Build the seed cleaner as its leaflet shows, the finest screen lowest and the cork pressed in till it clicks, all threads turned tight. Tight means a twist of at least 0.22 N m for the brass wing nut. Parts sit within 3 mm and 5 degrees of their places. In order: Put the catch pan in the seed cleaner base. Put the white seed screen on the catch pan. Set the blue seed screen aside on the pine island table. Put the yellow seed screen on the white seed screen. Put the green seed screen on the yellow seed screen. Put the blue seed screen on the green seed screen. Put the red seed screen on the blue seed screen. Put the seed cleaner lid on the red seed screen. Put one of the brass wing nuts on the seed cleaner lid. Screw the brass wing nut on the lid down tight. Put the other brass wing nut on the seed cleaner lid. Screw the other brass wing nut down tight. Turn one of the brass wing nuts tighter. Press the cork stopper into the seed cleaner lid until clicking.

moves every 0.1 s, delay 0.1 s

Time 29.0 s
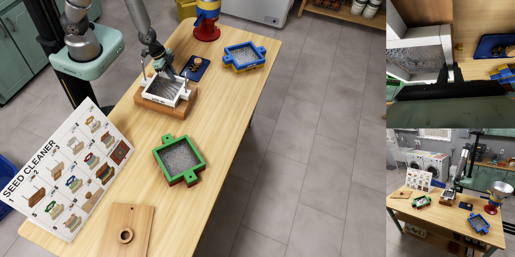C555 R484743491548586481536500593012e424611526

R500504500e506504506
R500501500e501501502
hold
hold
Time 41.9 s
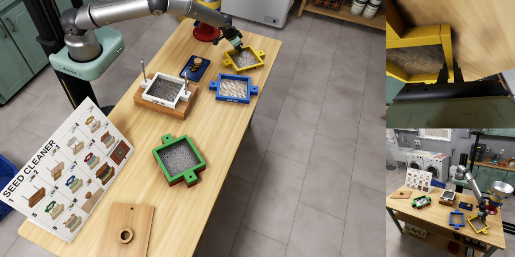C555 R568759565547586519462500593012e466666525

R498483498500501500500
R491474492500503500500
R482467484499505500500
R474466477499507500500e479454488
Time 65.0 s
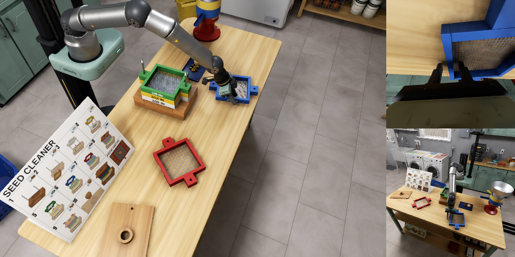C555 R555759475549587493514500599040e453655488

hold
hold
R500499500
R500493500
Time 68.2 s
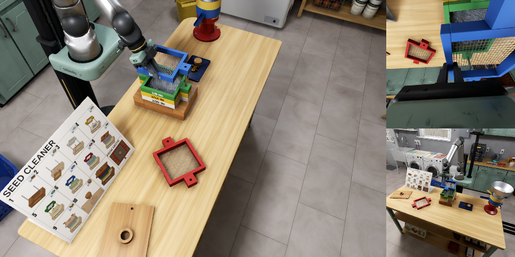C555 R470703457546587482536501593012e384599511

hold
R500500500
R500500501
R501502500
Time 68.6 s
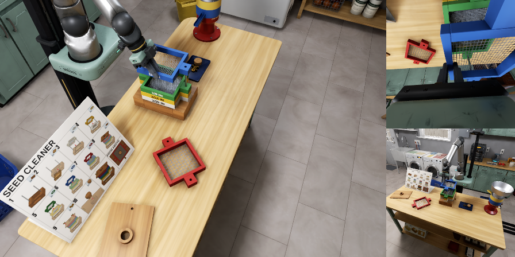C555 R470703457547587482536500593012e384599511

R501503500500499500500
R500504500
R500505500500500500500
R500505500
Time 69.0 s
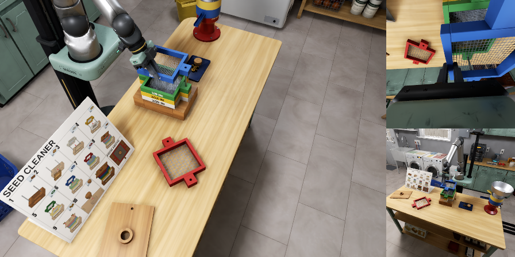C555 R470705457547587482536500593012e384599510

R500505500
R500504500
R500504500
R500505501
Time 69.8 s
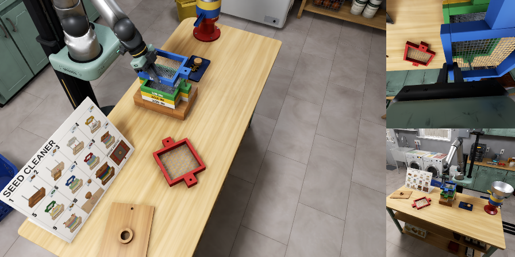C555 R470709457547587482536500593012e386600507

R500502500
hold
hold
R500506500
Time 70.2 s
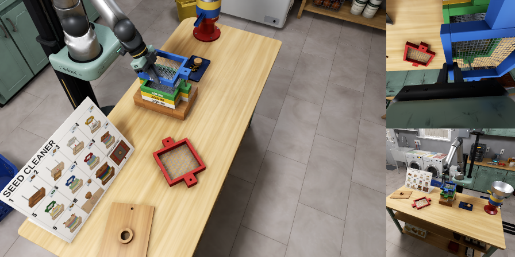C555 R470710457547587482536500593012e386600506

R500513500
R501519500
R500522501
R500522501
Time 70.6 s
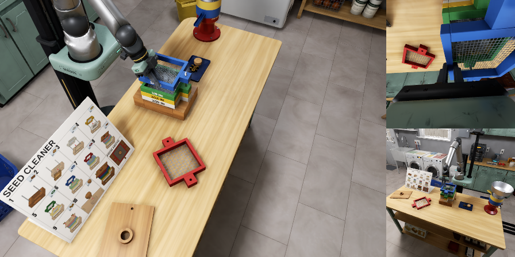C555 R470717457547587482536500593012e389602500

R500519501
R500514501
R500509501
R500504500
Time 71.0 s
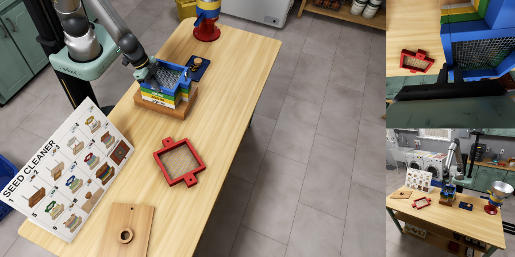C555 R471724457547587482536500593012e392604495

hold
hold
R500501500500500500516
hold
hold
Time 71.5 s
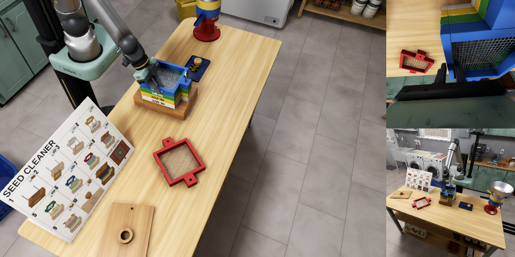C555 R470724457547587482536500593028e392604495

hold
R500495500
R500487500
R500479497
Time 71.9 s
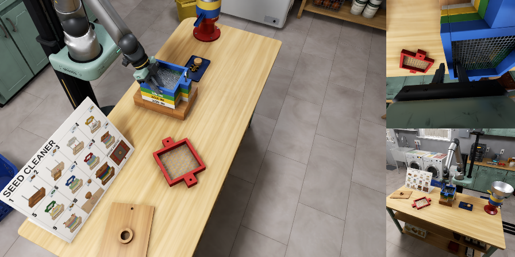C555 R470723457547587482536500593028e392604496

R500474492500501500500
R502480481500505500500
R503495466500509500500
R505507454500511501512
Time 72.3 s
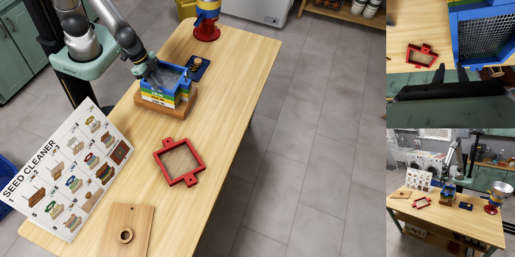C555 R471714451546587479541500591028e389602501

R505512449500512500500
R504515448500512500500
R503517448500513500500
R504519449499513500500
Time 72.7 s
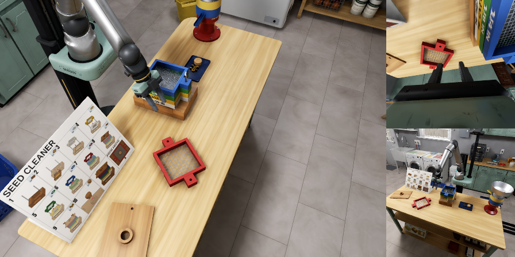C555 R473720428541587472557500582040e397607491

R505520450499513500500
R504523450499513500500
R504525452499513500500
R504526453500513499500
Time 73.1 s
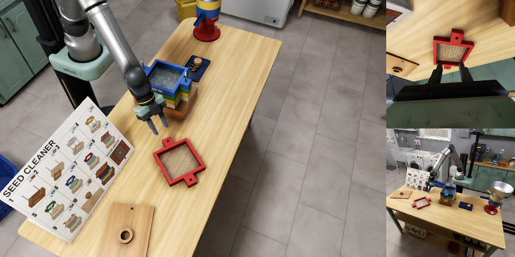C555 R475731403533587464574500568040e412620477

R504528454500512499500
R503529455499512500500
R503529459499512500500
R503527469500509500500
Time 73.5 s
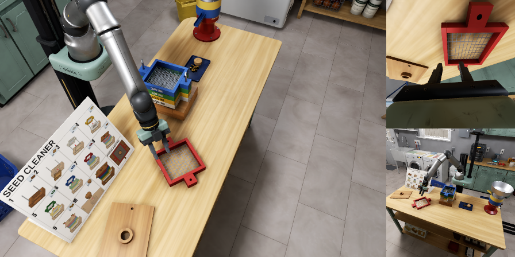C555 R477744384526587458585500553040e423635468

R501523484
R501515495499502499500
R500506499
hold
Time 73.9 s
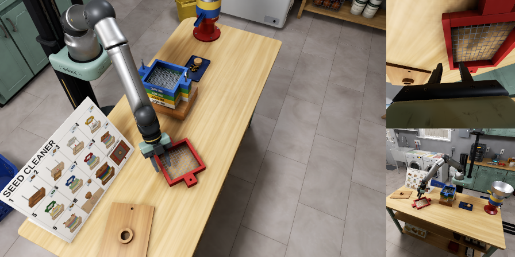C555 R477751379525587457587500549040e426642464

hold
hold
R500505500
R500510500
R501514500500499501500
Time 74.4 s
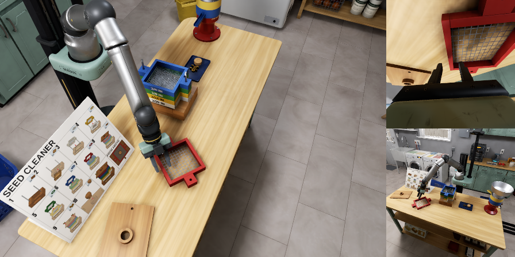C555 R477751379525587457587500549040e427642464

R501517500
R500516500
R500511500
R500505500
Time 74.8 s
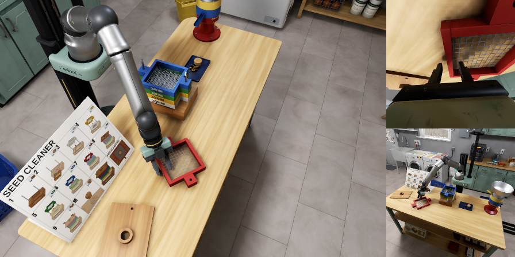C555 R477758379524587457587500550040e428647462

hold
R499500500500500500460
hold
hold
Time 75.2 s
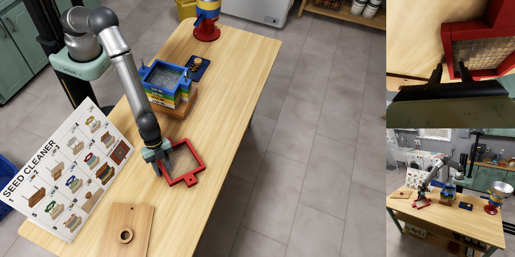C555 R477759379524587457587500550040e428647462

hold
hold
hold
hold
hold
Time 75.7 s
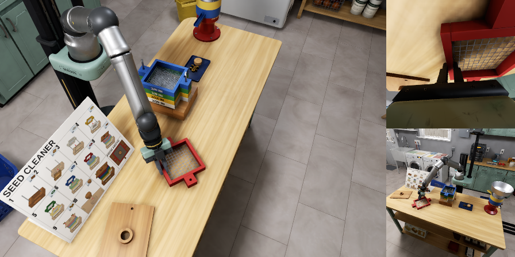C555 R477759379524587457587500550012e428647462

R500499500
R500492501
R500483502
R500470505501498500500
R500459510501495500500
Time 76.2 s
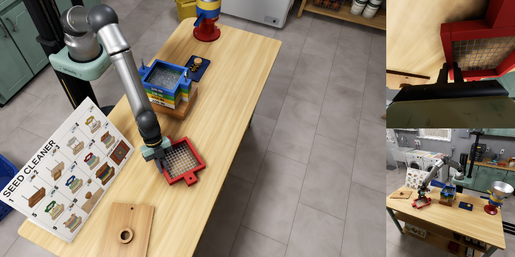C555 R477754380524587457586501550012e426642464

R499453515500493499500
R499453519500492499500
R498453520501491500500
R499453522501490500500
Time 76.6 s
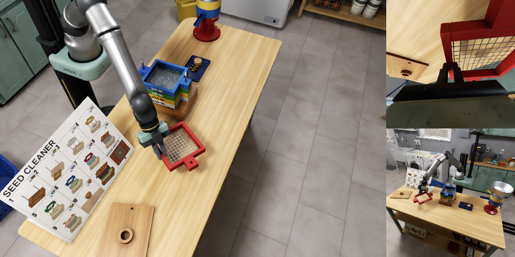C555 R477734387529587460580500560012e416627471

R499455525500490500500
R498457530500490500500
R497461535501490500500
R497467539501489499500
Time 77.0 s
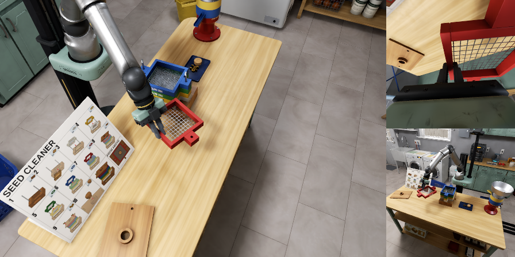C555 R476716397534587464571501570012e408617479

R497474543501489499500
R496478547501490500500
R496484550501490500500
R496488552501490500500
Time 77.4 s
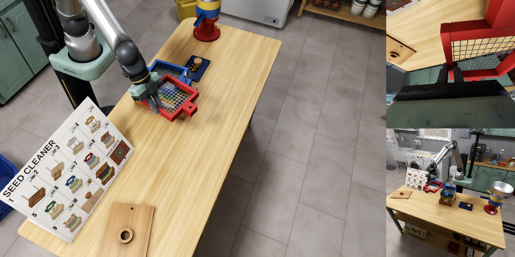C555 R474703416540587471559500581012e397607491

R496490552500491500500
R496491552500491500500
R496492551501490500500
R495494548501491500500
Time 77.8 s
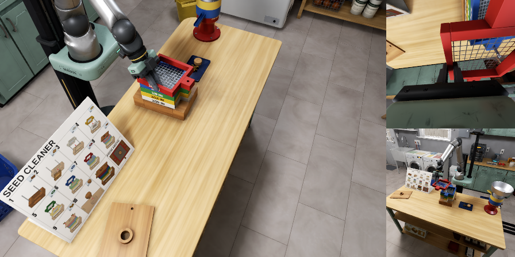C555 R472698439544587476546501589012e389601505

R496501538501493500500
R498509525501495500500
R500515512
R500515504
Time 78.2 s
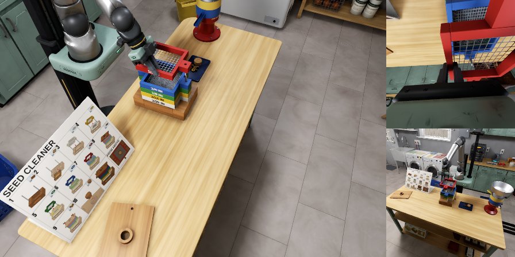C555 R470700457546587482536501593012e385599514

R500509501
hold
hold
hold
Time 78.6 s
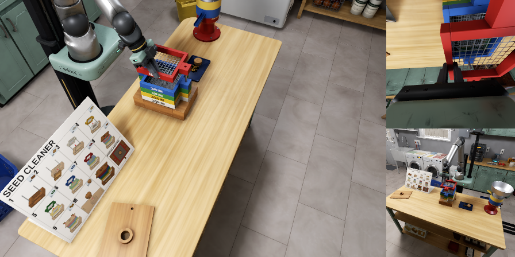C555 R470703457546587482536500593012e386599513

R500500499
R500502499
R501504500
R501505500501500499500
R500505500
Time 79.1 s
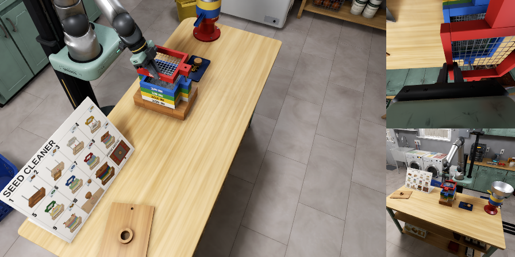C555 R471705457546587482536500593012e386599512

R500505500
R500505501
R500506500
R500505500
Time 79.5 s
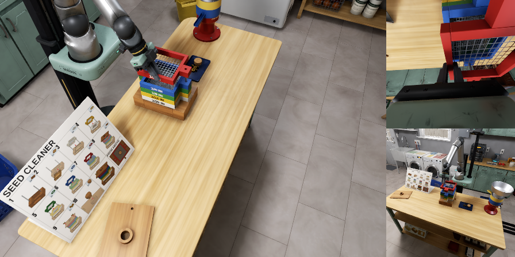C555 R471707457547587482536500593012e387599510

R500504500
R500503501
R500503500
R500503500
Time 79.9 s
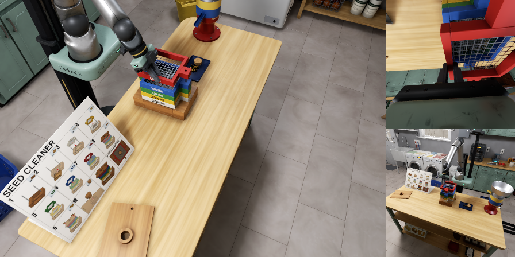C555 R471709457547587482536500593012e388600509

hold
hold
hold
R500505500
R500511500
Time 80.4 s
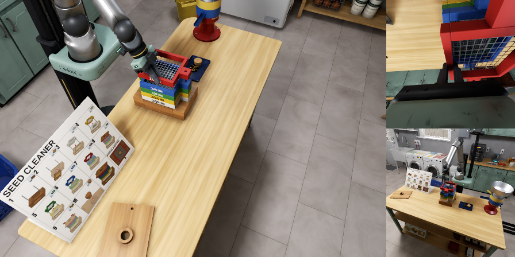C555 R471710457547587482536500593012e388600508

R500515500
R500516500
R500513500
R500508500
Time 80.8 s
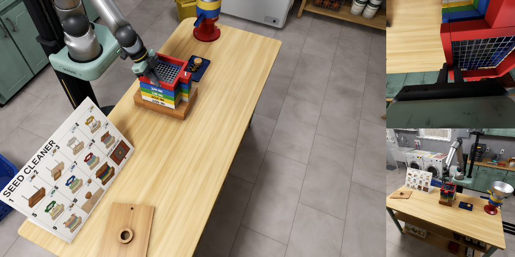C555 R471717457547587482536500593012e391602503

hold
hold
R500501500500500500516
hold
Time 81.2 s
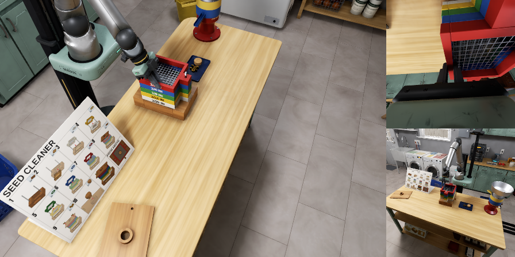C555 R470718457547587482536500593012e391602502

hold
hold
R500498501
R500492500
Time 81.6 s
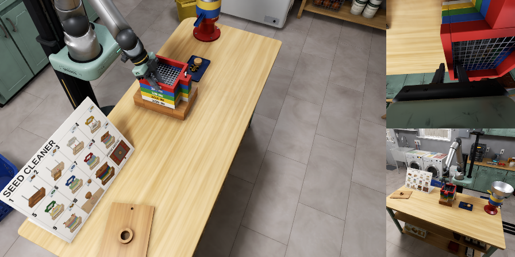C555 R470718457547587482536500593028e391602502

R500485500
R500474500
R500466500
R500471500
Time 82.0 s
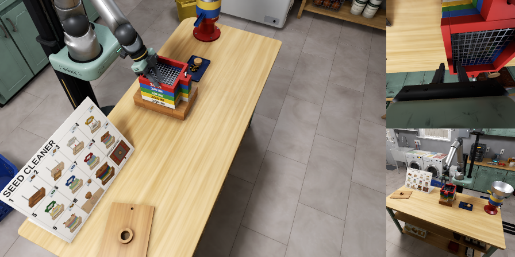C555 R470709457547587482536500593028e387599510

R500481500
R500491500
hold
hold
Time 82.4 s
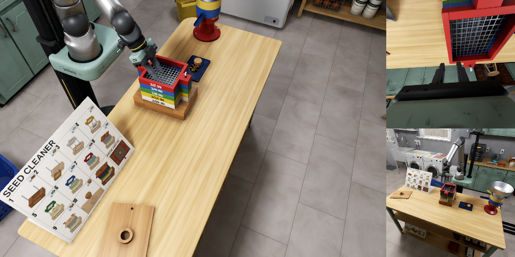C555 R470702457547587482536500593028e385599514

R501500500
hold
R500500500 B500499500
B500492500
B500479500
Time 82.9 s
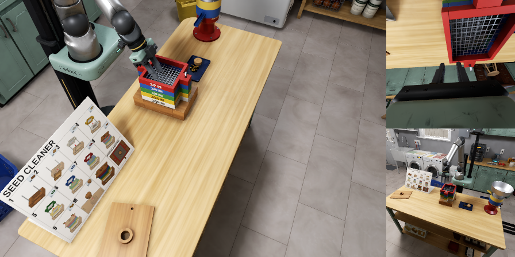C555 R470702457547587482536500593028e385599512

B500464500
B500452499
B500446499
B500444500
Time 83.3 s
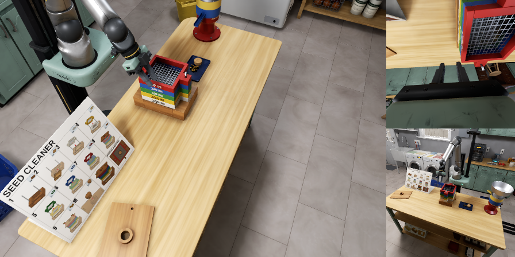C555 R463702441547587482536500593028e377599494

B500446500
B500452499
B500463499
B500476500
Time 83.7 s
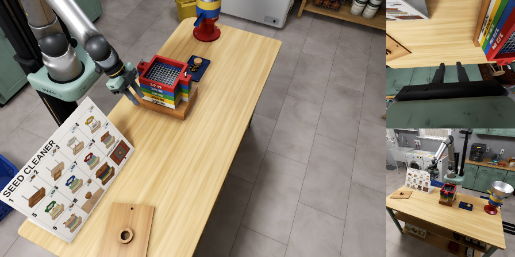C555 R455702421547587482536499593028e370599478

hold
hold
hold
hold
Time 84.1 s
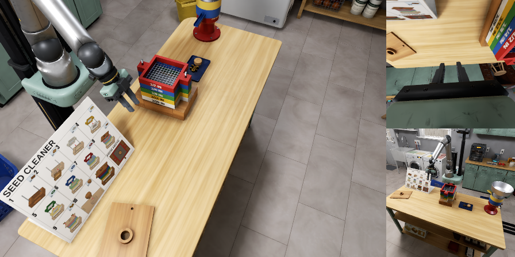C555 R453702416547587482536500593028e367599473

hold
hold
R500502492500502500500
R499504482500504500500
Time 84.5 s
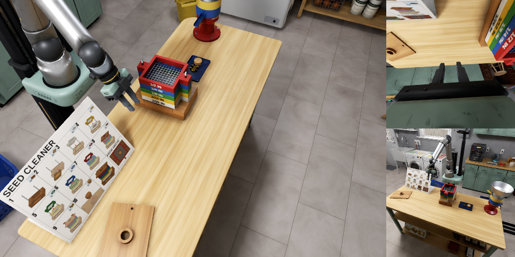C555 R452702416547587482536500593028e367599473

R499506468500508500500
R498508455500511500540
R498511449500512500540
R498511448499513500534
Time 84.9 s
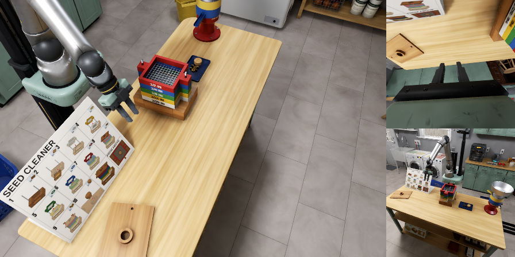C555 R452704402544587477546499589040e371601465

R498512449499513500500
R498514448500513500500
R497516448500514500500
R497517450499514500500
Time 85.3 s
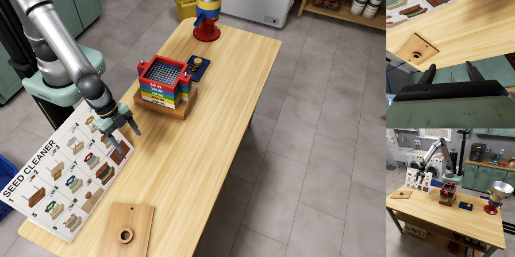C555 R451710379539587469563499578074e379606452

R498519452499513500500
R498521451499513500500
R497523452499513500500
R498524454499513500500
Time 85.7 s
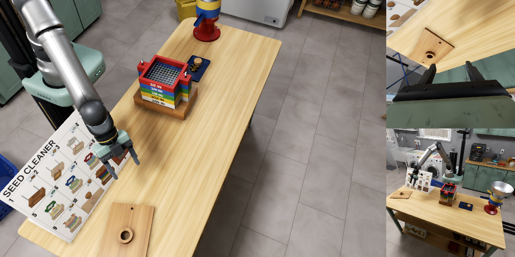C555 R450719357531587462578500563074e390615440

R498526455499513500500
R498527455499513500500
R498527455499513499500
R498528456499513499500
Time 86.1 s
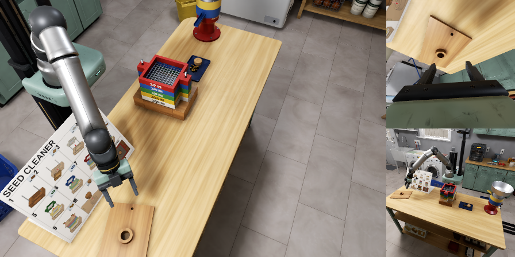C555 R449732334522587455590500544074e403634426

R497529459500513500500
R498529464500511500500
R499525477499507500500
R499519491
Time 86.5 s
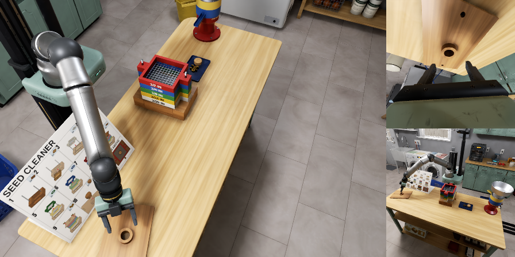C555 R448745317514587452596500528074e410651418

R500509498
R500502499
hold
hold
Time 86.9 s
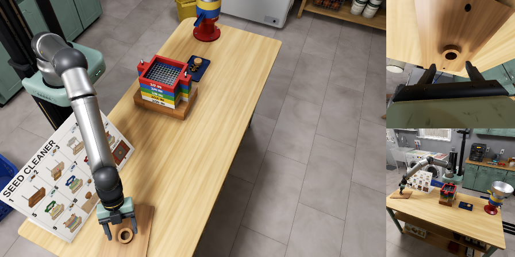C555 R448748316513586451596500526074e410653417

hold
hold
R501500501
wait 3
R500504500
R500509501
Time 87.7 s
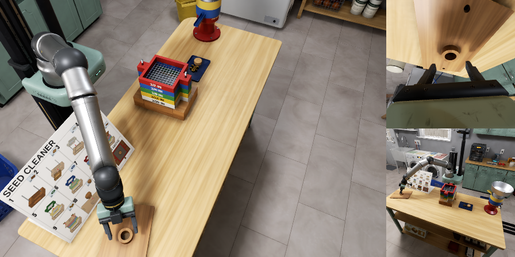C555 R448748316513586451596500526074e410653417

R500514501
R501517500
R501515500
R500511500
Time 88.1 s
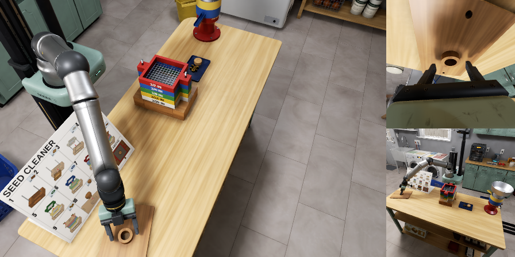C555 R448755316513586451596500526074e411657416

R500506500500500499500
hold
hold
R500499500500500500460
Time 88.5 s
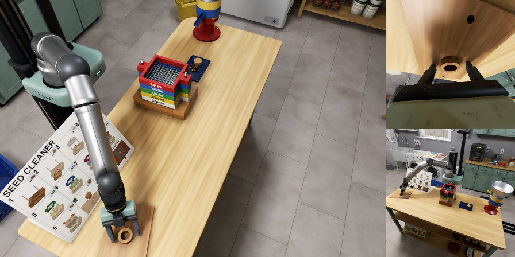C555 R448757316514586451596499526074e411658415

R500500500500500500460
R500500500500500500460
R500500500500500500490
R500498500500500500490
R500491501500500500490
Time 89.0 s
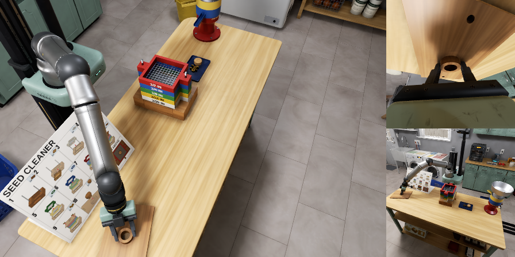C555 R448757316514586451596499526049e411658415

R501482504500499500500
R503474516500496500500
R505470530500493500500
R507470540500491500500
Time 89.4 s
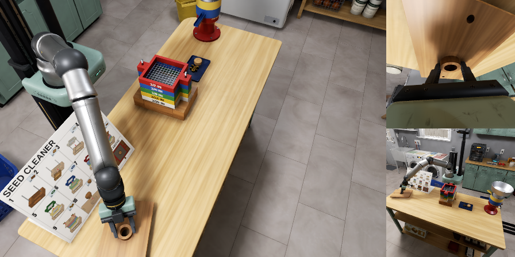C555 R449749321516586452595499531049e409646420

R508475546500489501500
R509477549501488500500
R509476549501489500500
R508476549500489500500
